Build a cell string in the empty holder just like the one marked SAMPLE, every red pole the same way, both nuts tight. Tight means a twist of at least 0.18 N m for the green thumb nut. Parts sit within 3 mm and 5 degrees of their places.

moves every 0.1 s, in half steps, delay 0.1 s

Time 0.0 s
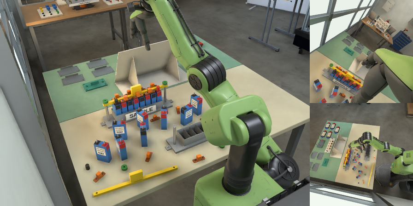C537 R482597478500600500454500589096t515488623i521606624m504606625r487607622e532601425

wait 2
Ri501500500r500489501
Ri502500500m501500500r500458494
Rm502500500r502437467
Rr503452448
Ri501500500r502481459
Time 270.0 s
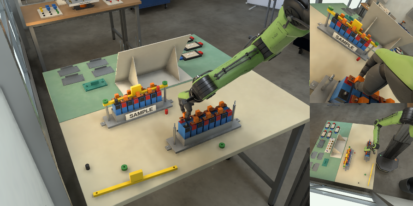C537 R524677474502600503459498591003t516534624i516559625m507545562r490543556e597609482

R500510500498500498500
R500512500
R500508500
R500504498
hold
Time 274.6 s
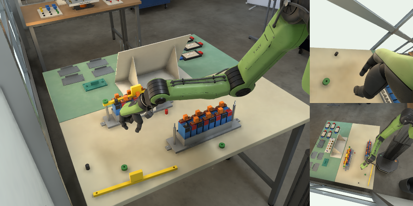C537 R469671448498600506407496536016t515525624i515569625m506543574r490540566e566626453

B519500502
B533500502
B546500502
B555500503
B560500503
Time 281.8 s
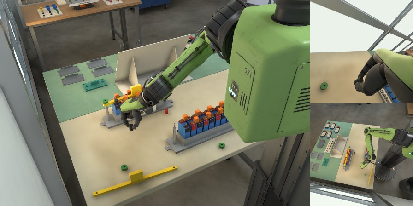C537 R471668448494600502408494540004t515533624i516559625m507545563r490542556e548600485

R533502507495500492500
R516502503498500496500
hold
R502500502
Rt502512496r500501500
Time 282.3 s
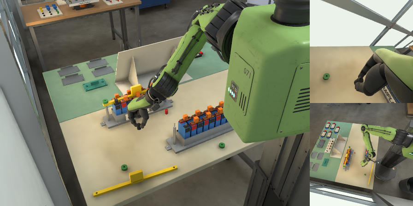C537 R476669450498600499408499540004t515533624i516559625m507545563r490542556e542586491

hold
R500500500 B499500505
B497500519
B495500537
R500500498 B493500552
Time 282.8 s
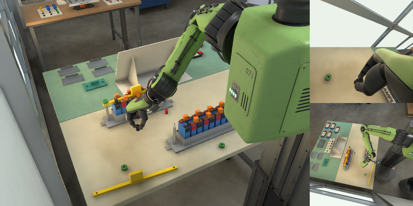C537 R475669447498600499407499537003t516533623i516559625m507545563r490543556e540586491

B493500559
B493500557
B494500546
B496500529
B496500509
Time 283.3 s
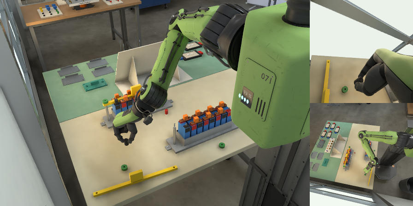C537 R465669428498600499402499518003t516533623i516559625m507545563r490543556e522586484

B489500495
B476500488
B463500485
B452501480
R508496503 B443501476
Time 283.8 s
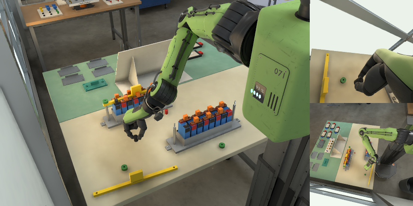C537 R477669436499600499402499521003t516533623i516559625m507545563r490543556e531586489

B439501476
R500498500 B439501477
B442501477
B449501479
B459501483
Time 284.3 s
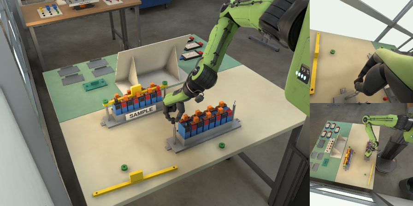C537 R513669458498600499404499529003t516533623i516559625m507545563r490543556e569585505

B472500489
R494502497 B486500496
hold
hold
hold
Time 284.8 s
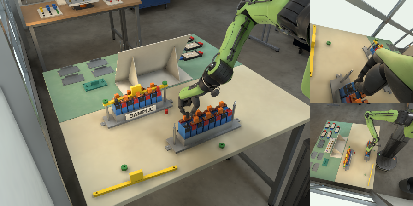C537 R524669464498600499405499532003t516533623i516559625m507545563r490543556e586586511

hold
hold
hold
hold
R498506500502504500500
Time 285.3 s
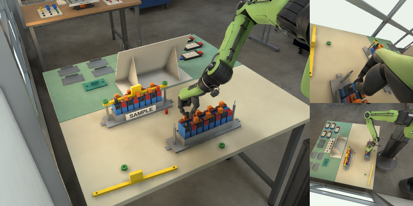C537 R524669464498600499405499532003t516533623i516559625m507545563r490543556e586585511

R500512502504506500500
R500522502504502500500
R498530500502496498500
R498528500502494498500
R498520500500492498500
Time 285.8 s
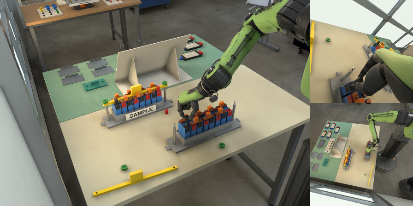C537 R524674464499600502405499532003t516533623i516559625m507545563r490543556e594596507

hold
hold
hold
R500500498
R500504498502494500500
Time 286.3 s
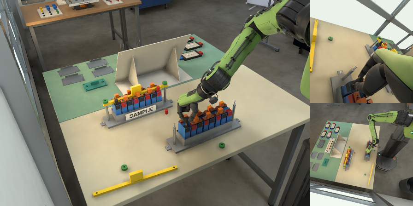C537 R524676465500600501404499530003t516533623i516559625m507545563r490543556e596598506

R500508500502488500500
R500512500502488500500
R500512500500488500500
R500510500500488500500
R500510500500488500500
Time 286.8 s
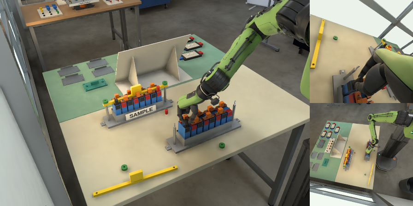C537 R524678465500600502402499520003t516534623i516559625m507545563r490543556e596599506

R500512498500488500500
R500512498500490500500
R500506500500494500500
hold
R500500498500498500500
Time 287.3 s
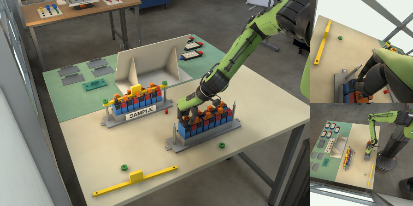C537 R524681465500600503401499512003t516534623i516559625m507545563r490543556e597599506

Rt500511497i502487495
hold
Rt500509497i501489496
Rt501505499i501496499
Rt501500500i500501501
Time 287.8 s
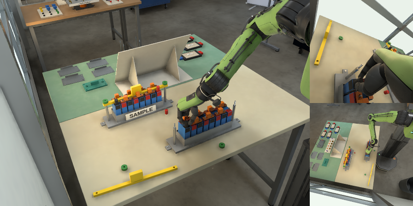C537 R524681464499600503401499511004t515533624i516558625m507545563r490543556e597599506

Rt501499500i500502500
Rt501497500i500503500
Rt500496500i500504500
Rt499494500i499507500m500499504r500498504
Rt499496500r500499505
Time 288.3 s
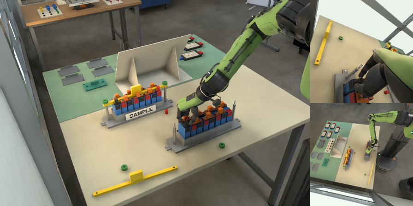C537 R524681464500600503401499511010t516529624i516564626m507545563r490543556e597599506

Rm500498505r500499505
Rt500499500m500500506r500499505
Ri500501500r500499504
R500494500m500501504r500499503
R500486500
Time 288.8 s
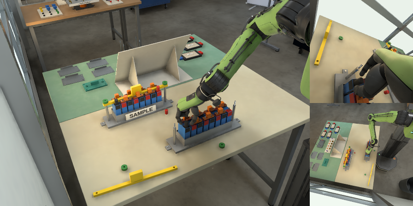C537 R524681464500600503401499511016t515525624i515569625m507543571r490541564e597599506

R500470500m500500502
R500458500502500498500r500500501
R502468500
R502488498500500498500
R502498500
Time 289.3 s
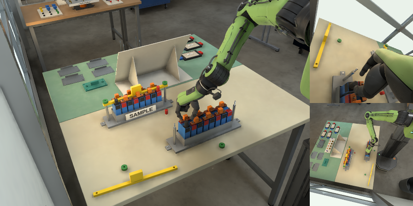C537 R523674464501600504401500511016t515525624i515569625m507543574r490540566e587587511

hold
hold
R500492500e502494500
R500478500e502480500
R500468500e502468500
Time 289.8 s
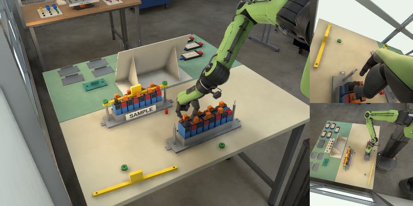C537 R524672464501600503401501511016t515525624i515569625m507543574r490540566e586585511

R502468500e502470500
R502478500e502480500
R500492500e500494500
Re498500500
hold
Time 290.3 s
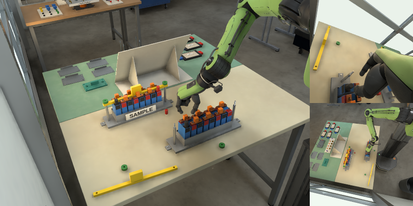C537 R524667465501600503401501511016t515525624i515569625m507543574r490540566e587579511

hold
hold
R497502508500510502500
R492504519502520504500
R487506529502528504500
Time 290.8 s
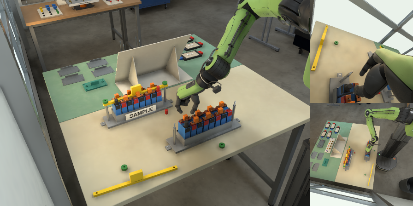C537 R523667466500600503401500516016t515525624i515569625m507543574r490540566e587580511

R483508538503532506500
R482508540505536506500
R481508538505536506500
R481506536505536506500
R481506538505536506500
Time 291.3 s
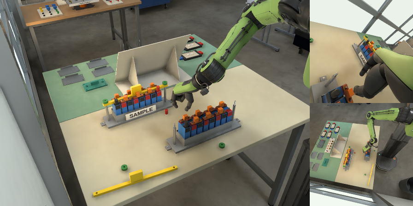C537 R519669476498600507411495545016t515525624i515569625m507543574r490540566e591588507

R481504538505536506500
R481504538505536506500
R481504538504536504500
R481502538506536503500
R481500538506536503500
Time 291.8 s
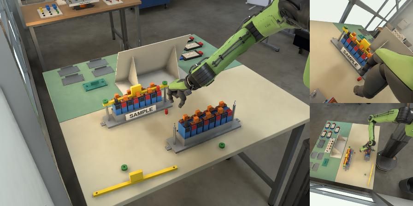C537 R514671486497599511432489572016t515525624i515569625m507543574r490540566e592599502

R483498538506536503500
R483498538504536504500
R483498538504536504500
R486498539506536503500
R486496539506536503500
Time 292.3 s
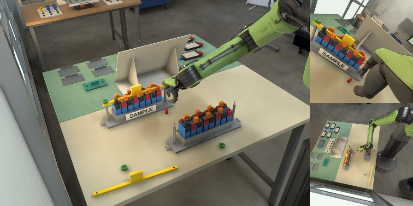C537 R509671496498599517460484590016t515525624i515569625m507543574r490540566e587607496

R487498537506536501500
R490498539506536501500
R490498539506536501500
R491498539504536502500
R493498539504536502500
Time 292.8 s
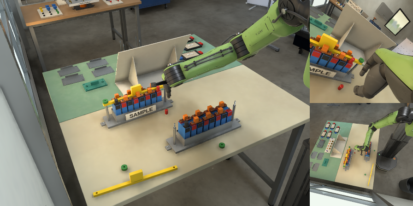C537 R506671506503598521493480598016t515525624i515569625m507543574r490540566e578611490

R496498541506536501500
R498498540506536501500
R499498538504534502500
R501498532504530502500
R502498526504522502500
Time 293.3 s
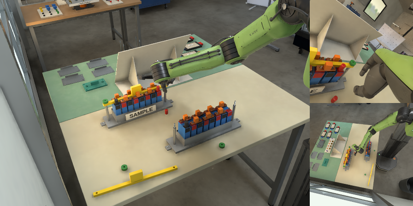C537 R505671517509597522525476594016t515525624i515569625m507543574r490540566e568613485

R503498514502512500500
hold
R502498500
hold
hold
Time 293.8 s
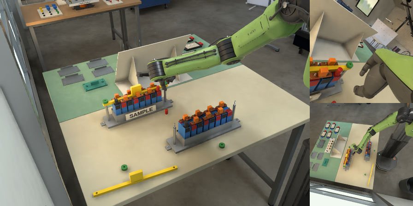C537 R506671519511597523532475591016t515525624i515569625m507543574r490540566e564612484

hold
R498526500496500502500
R498554502492500505500
R498576502489498507500
R496584502487498507500
R496588500485498507500
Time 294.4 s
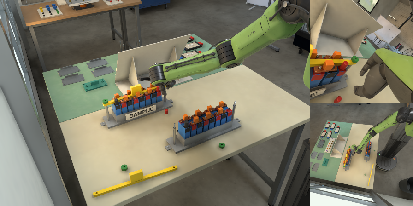C537 R505681520508598518533481593016t515525624i515569625m507543574r490540566e563614481

R496582500487500507500
R498574500487500507500
R500564500489500507500
R500548502490500505500
R500532502492498505500
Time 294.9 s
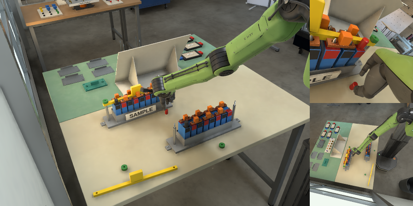C537 R505702520502600505533495594016t515525624i515569625m507543574r490540566e555617472

R500520502496498504500
R502514500498498504500
R502508500
hold
hold
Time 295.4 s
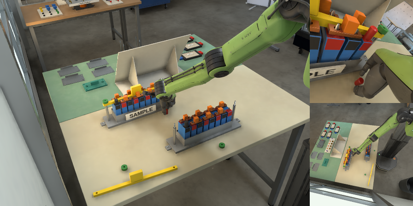C537 R505708520499600500532500595016t515525624i515569625m507543574r490540566e551616469

hold
Rt500504500i500495500
hold
Ri500495500
Rt499503500i500495500
Ri500495500
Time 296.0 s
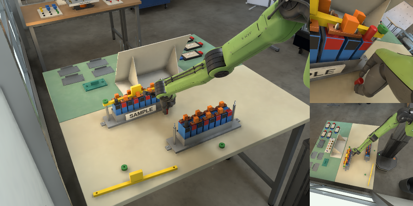C537 R505708520499600500532500595010t515529624i515564626m507543574r490540566e551616469

Rt500503500i501494500
Rt500503500i501494500
Rt500499500i500498499
Rt501504499i501495498r500500499
Rt501510497i501491496m500500497r500500497
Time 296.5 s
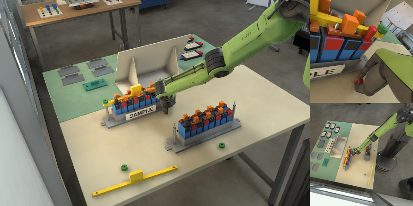C537 R505708520499600500532500595006t515530624i516558626m507544574r490540566e552616469

Rt502514496i502489496
Ri502489496m500500497r500500497
Ri502489496m500500497r500500497
Rm500500497r500500497
R500496498t501513496m500500497r500500497
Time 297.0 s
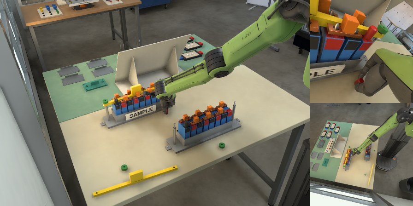C537 R505708520499600500532500595004t515532624i516557625m507544570r490540562e552616469

R500492498502500500500i501488496m500500497r500501497
R500482500504500498500i502488496m500500497
R498466498508500495500m500500497r500501498
R498446496512500495500
R499428494514500495500t502513496m500501498r500501498
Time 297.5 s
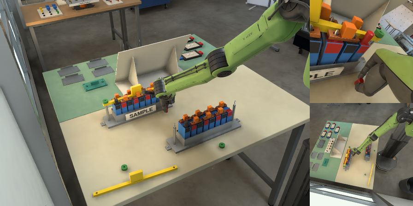C537 R504704520500600504532496595003t515532624i516557625m507544565r490542558e555617471

R499412494516500495500
R497398494517500492500
R497394492515500491500
R495394488513496491500
R497416484509486491500
